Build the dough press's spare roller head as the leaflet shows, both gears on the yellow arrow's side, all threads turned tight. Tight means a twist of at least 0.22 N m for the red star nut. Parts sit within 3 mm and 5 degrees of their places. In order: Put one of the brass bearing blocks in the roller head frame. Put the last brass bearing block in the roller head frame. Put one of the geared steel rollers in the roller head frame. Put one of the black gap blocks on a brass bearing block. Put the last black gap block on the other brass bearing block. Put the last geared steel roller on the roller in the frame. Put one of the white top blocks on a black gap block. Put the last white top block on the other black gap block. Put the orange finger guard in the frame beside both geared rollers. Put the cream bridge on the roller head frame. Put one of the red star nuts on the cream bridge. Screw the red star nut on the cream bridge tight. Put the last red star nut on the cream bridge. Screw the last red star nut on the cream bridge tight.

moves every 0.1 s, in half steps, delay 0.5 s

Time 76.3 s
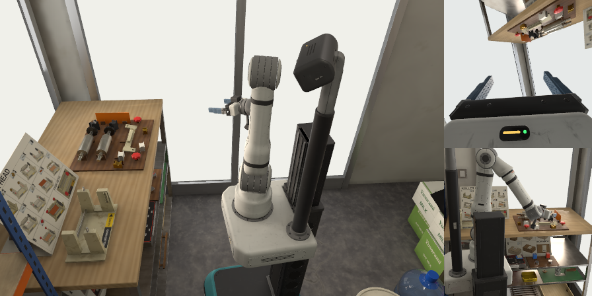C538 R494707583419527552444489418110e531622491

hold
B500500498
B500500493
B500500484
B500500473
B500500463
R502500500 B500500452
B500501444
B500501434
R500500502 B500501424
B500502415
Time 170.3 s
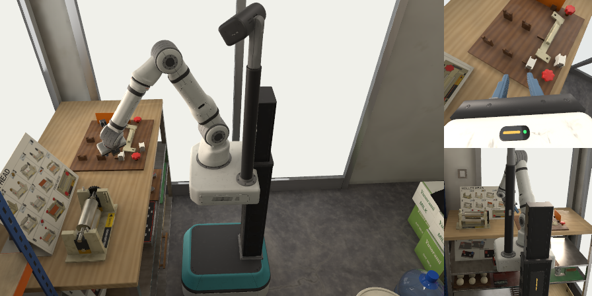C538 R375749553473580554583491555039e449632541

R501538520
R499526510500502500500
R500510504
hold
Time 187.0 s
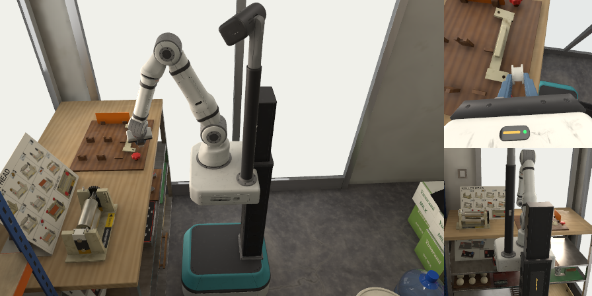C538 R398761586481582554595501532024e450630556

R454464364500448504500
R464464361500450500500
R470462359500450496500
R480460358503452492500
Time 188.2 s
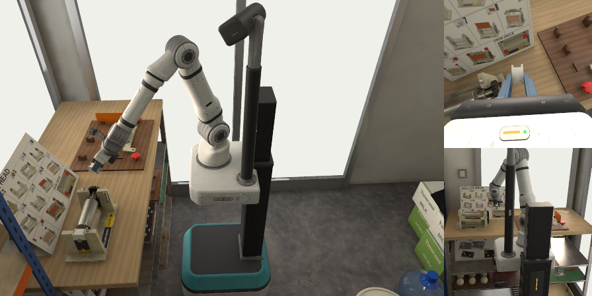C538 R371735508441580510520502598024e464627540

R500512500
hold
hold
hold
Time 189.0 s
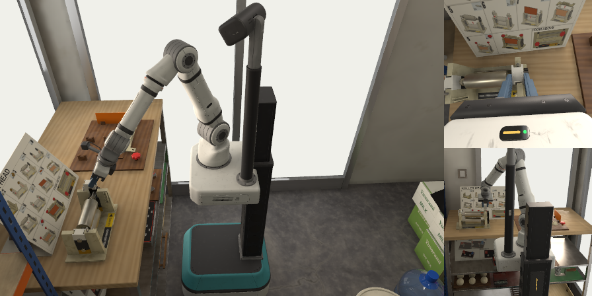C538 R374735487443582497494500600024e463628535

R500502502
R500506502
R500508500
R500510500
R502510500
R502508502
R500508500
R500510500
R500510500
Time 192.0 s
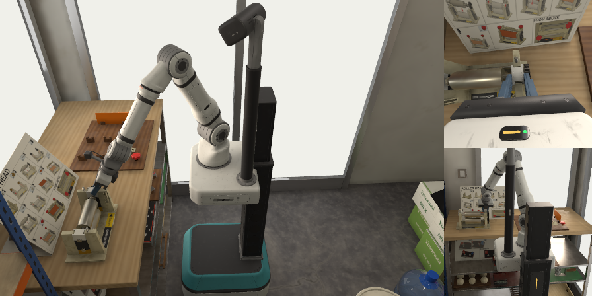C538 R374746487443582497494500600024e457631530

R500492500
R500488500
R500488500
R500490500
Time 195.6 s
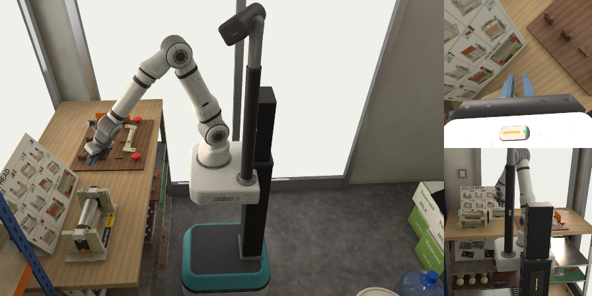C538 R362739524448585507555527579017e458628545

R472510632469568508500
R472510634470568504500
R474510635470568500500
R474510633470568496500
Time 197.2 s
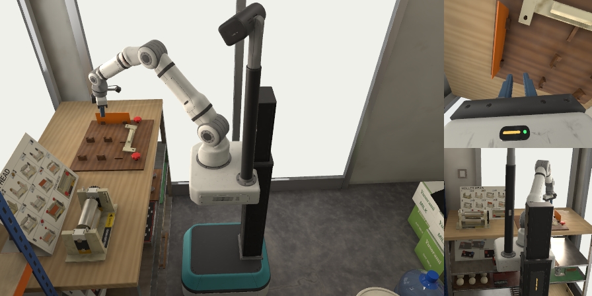C538 R343749631486599510533514407022e426651588

hold
R500498500
hold
hold
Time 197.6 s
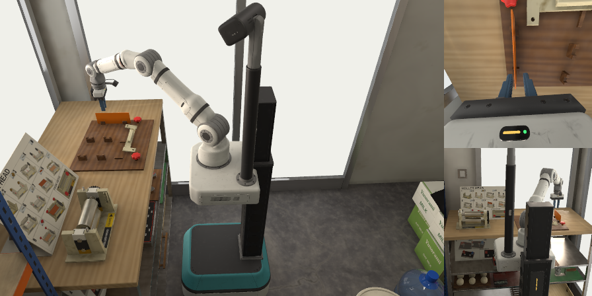C538 R341750646498600501508502400022e419665599

hold
hold
R502520498
R504540496
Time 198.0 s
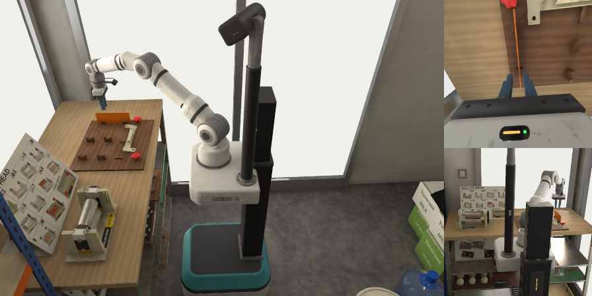C538 R341750648500600500504500400022e417668601

R504548496
R502542498
R502538500
R502534500
R502520500
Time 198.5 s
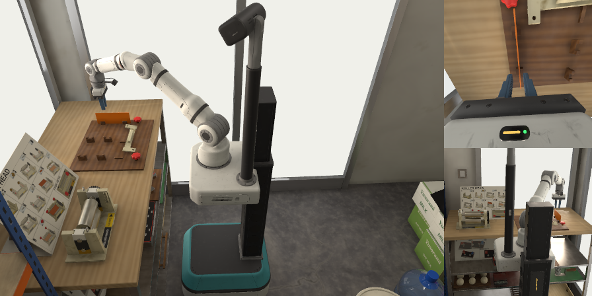C538 R341752648500600500504500400022e417669601

hold
hold
R500498500500500500478
hold
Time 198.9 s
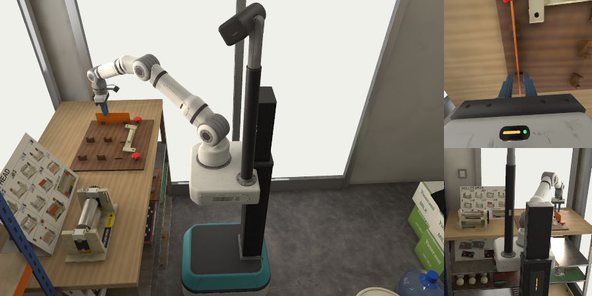C538 R341761647500600500504500400022e416671602

hold
R500500500
hold
hold
hold
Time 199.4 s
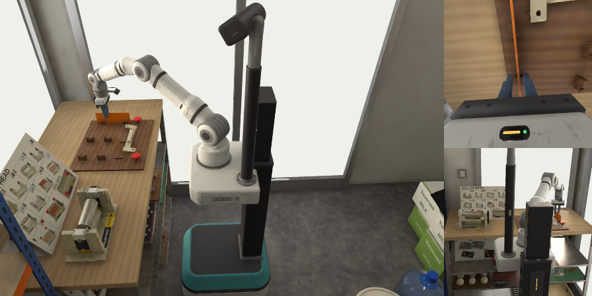C538 R341764647500600500504500400022e415672602

hold
R500470500
R500442494502498502500
R507428464504494506500
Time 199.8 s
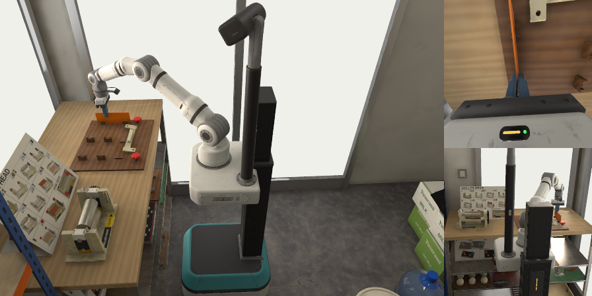C538 R341763647500600500504500400002e415672602

R517438427505488512500
R522450393509482517500
R527460376511476519500
R528464368510474523500
R528466368510474525500
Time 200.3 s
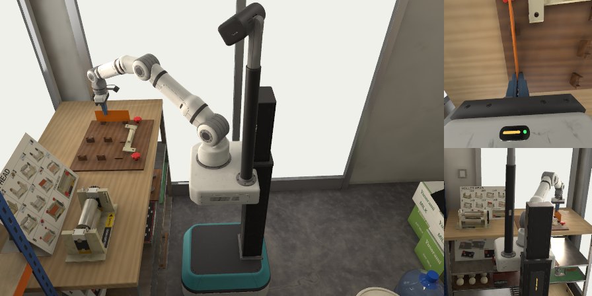C538 R341760647500600500504500400002e417669601

R528466366510474527500
R526468365510472527500
R526470363508470527500
R528470364506468525500
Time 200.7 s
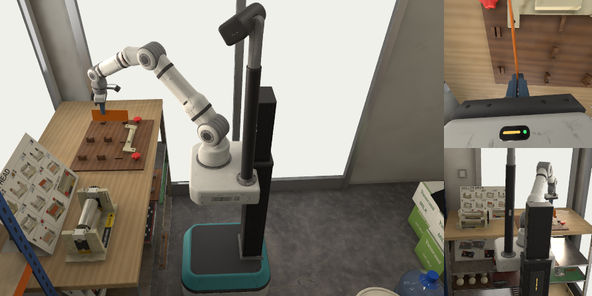C538 R345747627488599506516508402002e427649587

R528472364505468520500
R528472362505468516500
R528474360503466512500
R530476358501464508500
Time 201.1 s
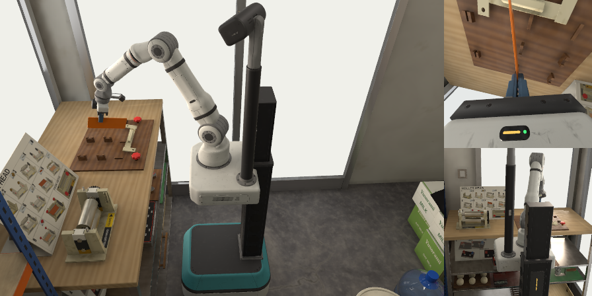C538 R350740599467594509532520408002e443634571

R532478358502464502500
R532480358502464496500
R534482358505462490500
R534482358505462484500
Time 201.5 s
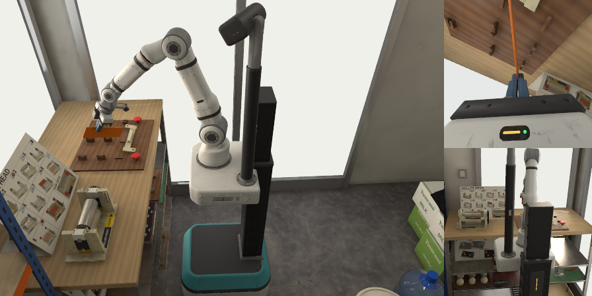C538 R356735570451587505548531418002e458627560

R536484358505462480500
R538486358508462476500
R540488361512462475500
R540488361514462473500
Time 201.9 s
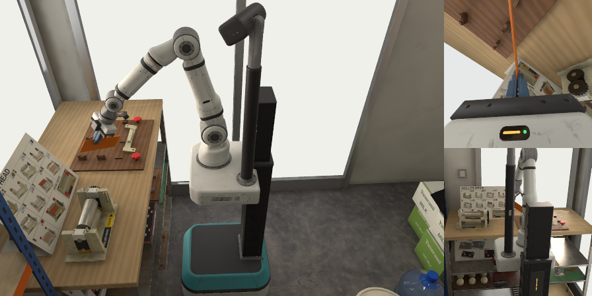C538 R363730541449586494566535434002e467624554

R538488360514464471500
R538490362516466473500
R538490362516466475500
R538492366516466477500
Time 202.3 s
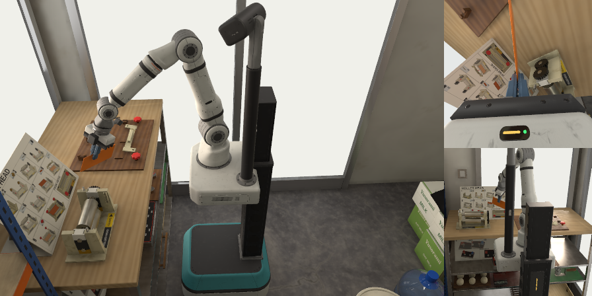C538 R370727515460591487583530453002e466625548

R533498378513470481500
R527508400511476485500
R518526439507486490500
R508538476
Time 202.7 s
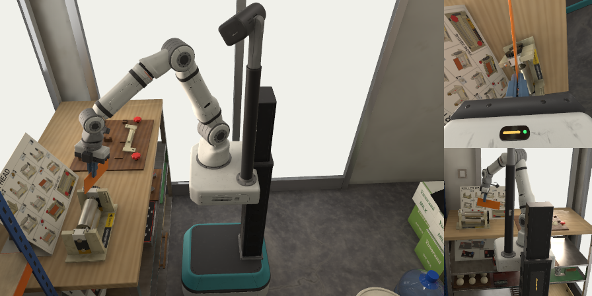C538 R379724483484598490597515482002e459629536

R500528498
R500510502
hold
R500500500
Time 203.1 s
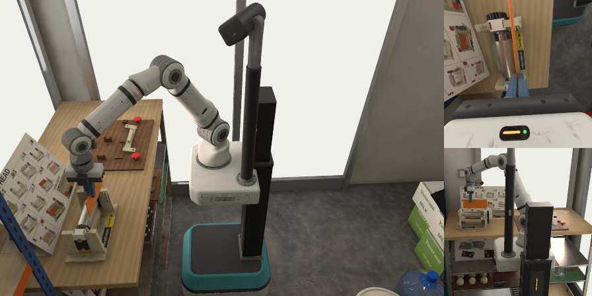C538 R386724458498600499600502504002e451638520

hold
hold
hold
hold
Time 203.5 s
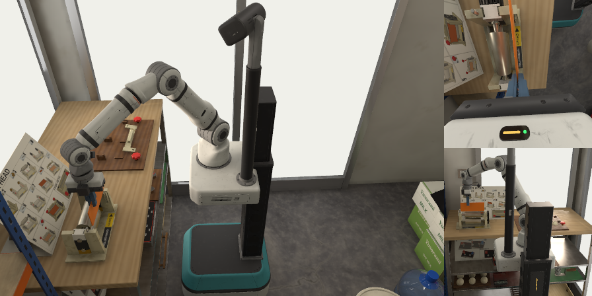C538 R387729455500600500600500507002e449640516

hold
R500502500
R502506500
R502508498
R502508498
R500510498
R500510500
R500510500
R502508500
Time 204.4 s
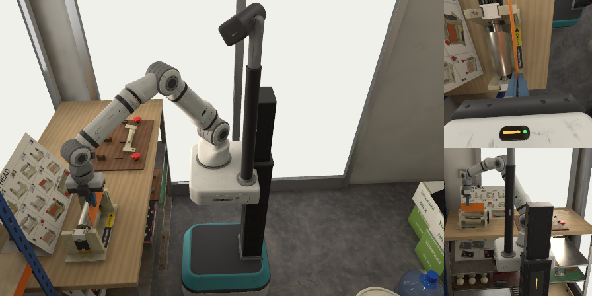C538 R387730455500600500600500507002e449640516

R502510500
R500510500
R500512500
R500514498
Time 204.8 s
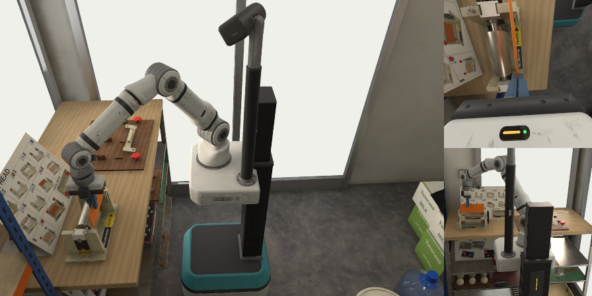C538 R387732454500600500600500507002e448641515

R500516496
R500514496
R500508496
hold
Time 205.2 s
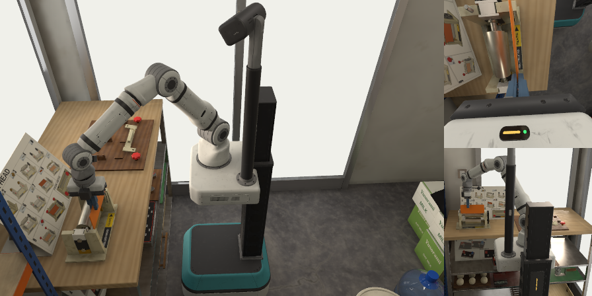C538 R387734454500600500600500507002e448641515

hold
hold
R500522496
R500542496
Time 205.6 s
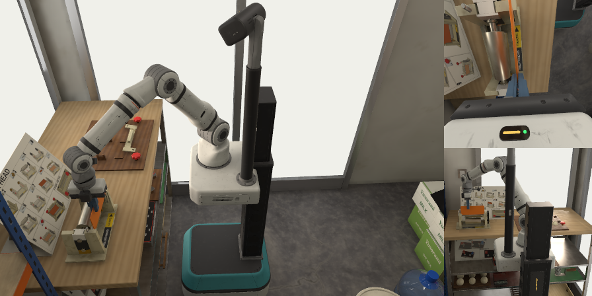C538 R387736455500600501600500507002e447642515

R500552496
R500544496
R502528496
hold
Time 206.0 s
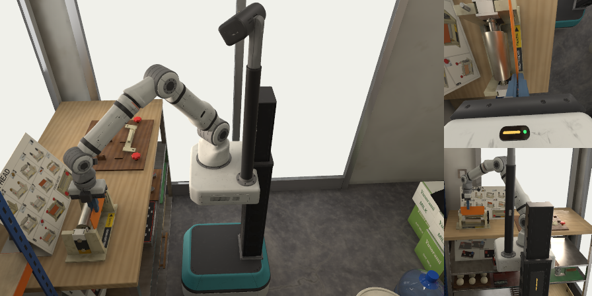C538 R387737455500600501600500507002e447642514

hold
R500500496500500500511
hold
hold
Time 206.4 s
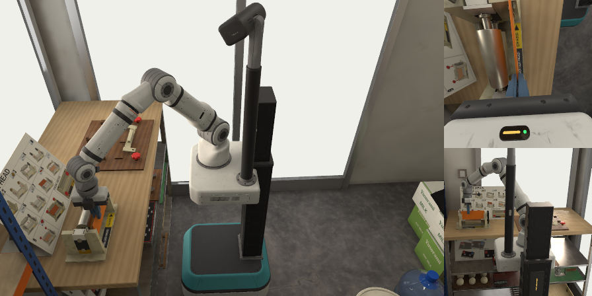C538 R387747455500600500600500507002e445644512

hold
hold
R500500500
hold
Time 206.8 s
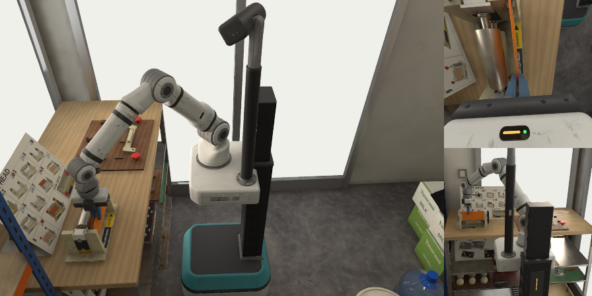C538 R387747454500600500600500506008e445645512

hold
R500472502
R500446506498498500500
R498434532493498508500
R495442566489496513500
R491450598485494519500
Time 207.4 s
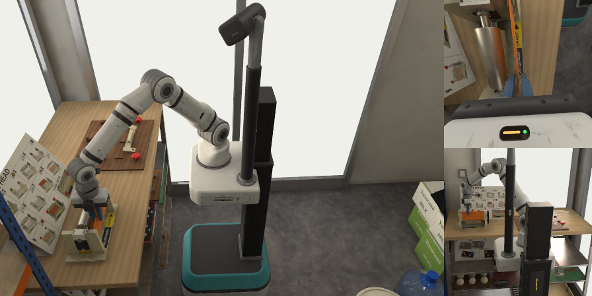C538 R387747454500600500600500507013e445645512

R490460616480494525509
R489468624482494531500
R489474626484496533517
R487480627488498533500
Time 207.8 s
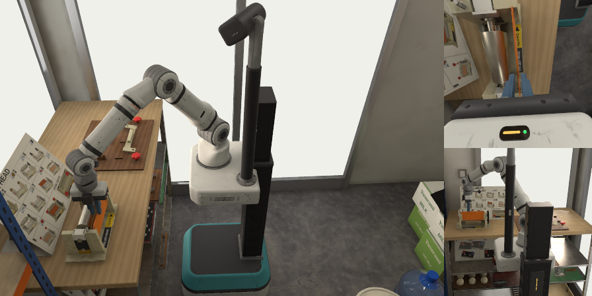C538 R387739456498600498600502507013e448641516

R487486629490500533509
R489492632496502530500
R490498634500504524500
R490506634505506516500
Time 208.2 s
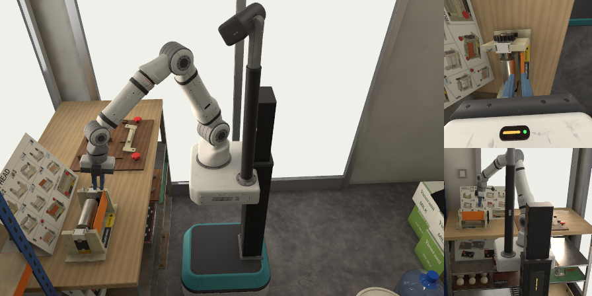C538 R385730479481597485597520510014e461628536

R490514636509506511500
R492522636514508503500
R494528636514508495500
R494534634513508487500
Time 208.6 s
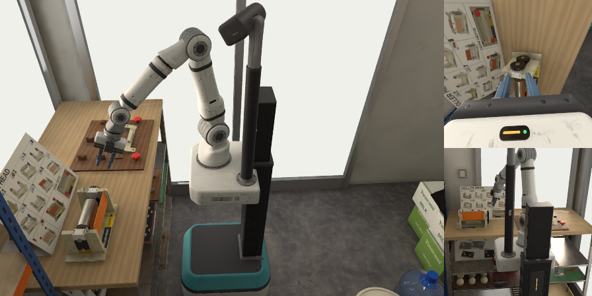C538 R382727506459589478590543508032e476623551

R497540632511508483500
R499546630512508479500
R501550628510506477500
R499556624506506476500
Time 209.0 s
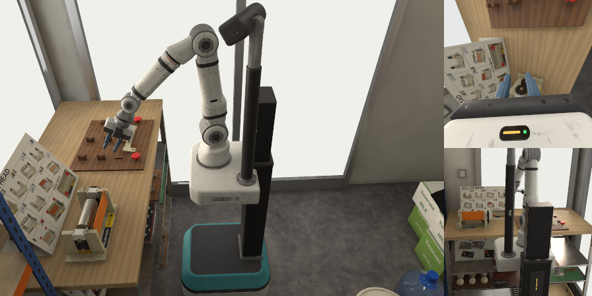C538 R381729531451585482586551507032e482622556

R499560622504506478500
R500564618503504480500
R498566610501502482500
R498564588501502486500
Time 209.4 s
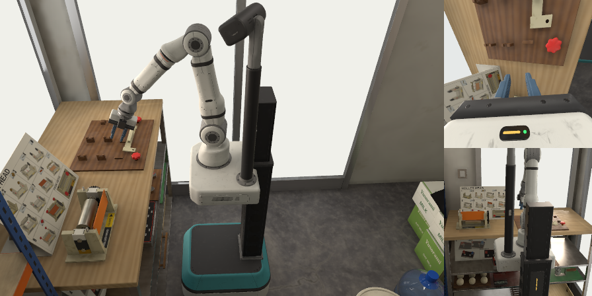C538 R381737562460591493591541506032e474623559

R495562564501502490500
R496558532
R495550512
R498532500
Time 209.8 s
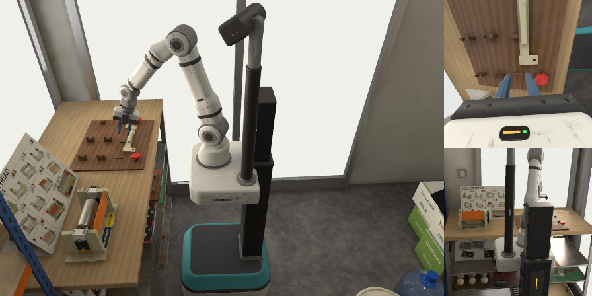C538 R381749587474597497596526504032e459627568

hold
hold
hold
hold
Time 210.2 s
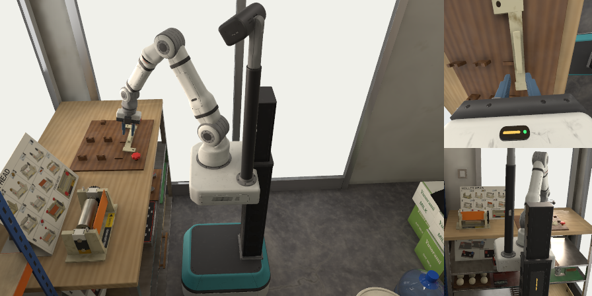C538 R381762601481598497598519503032e446634577

hold
hold
hold
hold
